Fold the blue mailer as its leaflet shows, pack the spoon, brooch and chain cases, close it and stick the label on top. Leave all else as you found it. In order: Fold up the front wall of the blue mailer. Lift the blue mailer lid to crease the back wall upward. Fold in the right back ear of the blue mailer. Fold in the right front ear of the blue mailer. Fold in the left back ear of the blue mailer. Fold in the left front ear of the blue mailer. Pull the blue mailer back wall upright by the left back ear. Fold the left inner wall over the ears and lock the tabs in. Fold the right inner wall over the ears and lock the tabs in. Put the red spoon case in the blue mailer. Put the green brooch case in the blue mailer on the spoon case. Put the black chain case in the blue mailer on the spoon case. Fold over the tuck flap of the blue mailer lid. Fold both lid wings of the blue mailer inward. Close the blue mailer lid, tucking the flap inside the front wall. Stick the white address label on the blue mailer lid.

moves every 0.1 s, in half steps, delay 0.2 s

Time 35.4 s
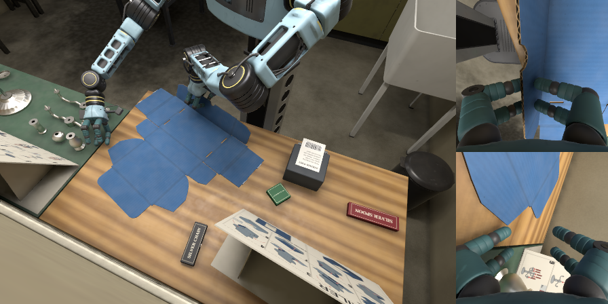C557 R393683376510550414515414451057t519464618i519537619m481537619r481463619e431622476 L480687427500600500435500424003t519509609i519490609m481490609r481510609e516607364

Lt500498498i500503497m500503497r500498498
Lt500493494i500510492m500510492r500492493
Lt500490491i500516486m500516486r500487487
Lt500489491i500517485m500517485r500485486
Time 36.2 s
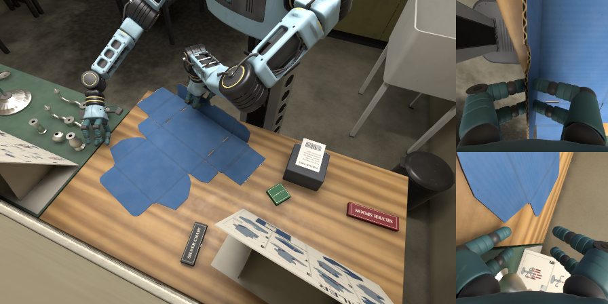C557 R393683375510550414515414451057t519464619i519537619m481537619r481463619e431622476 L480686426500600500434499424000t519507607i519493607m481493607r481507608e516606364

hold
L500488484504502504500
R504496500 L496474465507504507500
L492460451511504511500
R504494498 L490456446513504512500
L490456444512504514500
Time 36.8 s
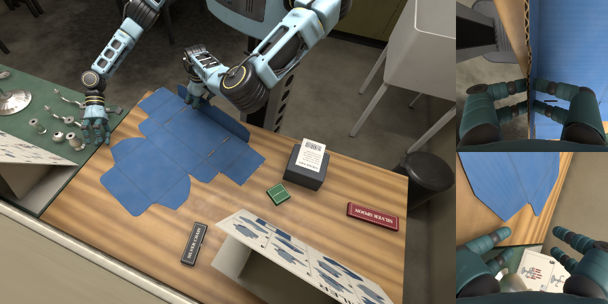C557 R393683376510550414515414451057t519464618i519537619m481537619r481463619e431622476 L479685424498600501434499425000t519506607i519493607m481493607r481506608e517605361

R502494496 L490456444512504514500
R506496481 L490456446512504514500
R511496461 L490458448511504511500e540464452
R515498443 L492470463507502509500
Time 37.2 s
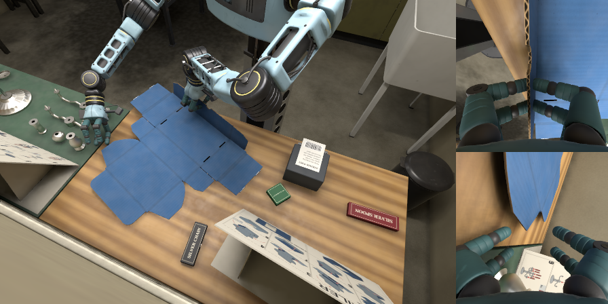C557 R393683375510550414515414451057t519464618i519537619m481537619r481463619e431622477 L477678416491599508432500427000t519506607i519493607m481493607r481507608e523600351

R515498437 L496486479504502504500r500486486
R516498435 L498512496496500498500
R515496439 L495534505491500491500
R511496457 L495550511488500486500
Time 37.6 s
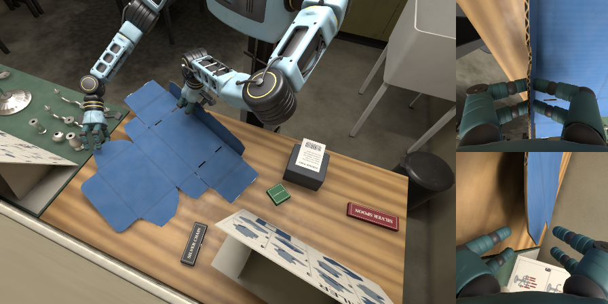C557 R394682368510550414515414451057t519464618i519537619m481537619r481463619e432622469 L475672409486598512431499428000t519506607i519493607m481494607r481507608e528595345

L493556511488500484500
L491556511486500484500
L493554511486500486500t500493495i500510492m500510492r500489490
Rt500500501 L495536507489500491500t500498498i500504497m500504497r500496497
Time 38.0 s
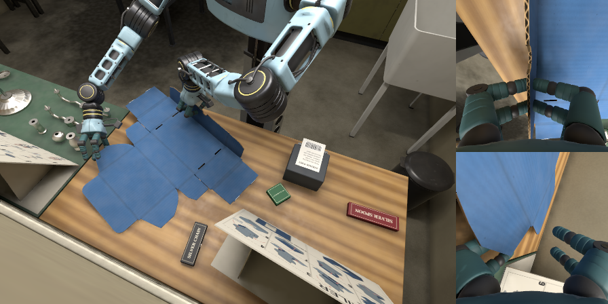C557 R396682359510550414515414451057t519463619i519537619m481537619r481463619e433620461 L474679410493600507431500428000t519506608i519493607m481494607r481507607e523598350

Lt500501500i500499500m500499500r500501500
L502506500t500503500i500497500m500497500r500503500
Rt499500500 Lt500505500i500495500m500495500r500505500
Lt500515501i500483501m500483501r500517501
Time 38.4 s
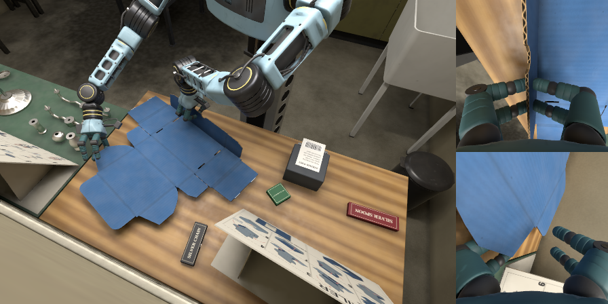C557 R396682359510550414515414451057t519463619i519537619m481537619r481463619e433620460 L473686411499600500431500427000t519507608i519492608m481493608r481508608e519602357

Lt500516501i500482501m500483501r500517501
Lt500511501i500489501m500488501r500511501
Lm500496501
hold
